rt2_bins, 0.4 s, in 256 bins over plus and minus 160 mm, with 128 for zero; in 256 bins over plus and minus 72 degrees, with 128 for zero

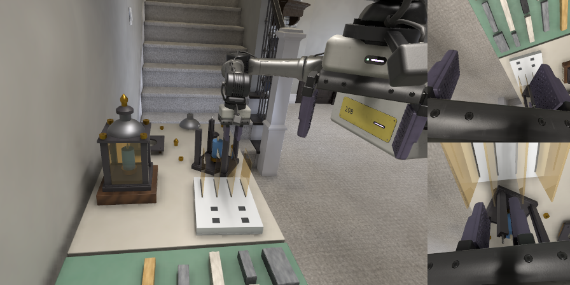R 436 -173 225, 0 -1 -100, 100 -8 0, 28. L 498 383 483, 0 0 -100, 77 -64 0, 94. Base. Camera 741 629 603, -26 -86 -43, -96 26 7

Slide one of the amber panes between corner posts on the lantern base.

0 128 143 107 128 128 122 179 128 128 128 128 128 128 0 128 128 128
